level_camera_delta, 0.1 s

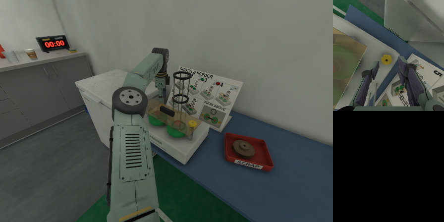R -29 410 686, 0 100 9, 13 -9 99, 47. Base. Camera 515, 0 59 80, 100 0 0

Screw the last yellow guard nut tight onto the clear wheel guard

R501510499496501500500 B500500500
